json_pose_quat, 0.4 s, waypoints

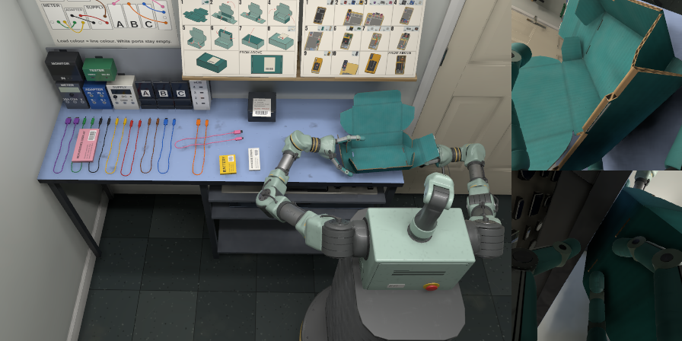R 560 -169 812, -2 100 -10, 0 10 100, 40, tips 0 -28 147, 24 14 147, -24 14 146. L 553 80 869, 1 -97 -24, -87 11 -49, 142, tips 0 95 139, 68 -39 146, -83 -51 138. Base. Camera -622 443 2421, 57 1 -82, 1 -100 -1
{"right": {"position": [0.560, -0.169, 0.812], "rotation": [0.006, 0.006, -0.741, -0.671], "gripper": 0.040, "thumb": [0.000, -0.028, 0.147], "index": [0.024, 0.014, 0.147], "middle": [-0.024, 0.014, 0.146]}, "left": {"position": [0.553, 0.080, 0.869], "rotation": [0.304, 0.398, -0.680, 0.535], "gripper": 0.142, "thumb": [0.000, 0.095, 0.139], "index": [0.068, -0.039, 0.146], "middle": [-0.083, -0.051, 0.138]}, "base": [0.000, 0.000, 0.000]}

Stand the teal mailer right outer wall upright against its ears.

{"right": {"position": [0.561, -0.173, 0.808], "rotation": [0.005, 0.007, -0.738, -0.674]}, "left": {"position": [0.553, 0.076, 0.871], "rotation": [0.303, 0.395, -0.682, 0.536], "thumb": [0.000, 0.096, 0.138], "index": [0.083, -0.048, 0.137], "middle": [-0.085, -0.049, 0.136]}, "base": [0.000, 0.000, -0.001]}
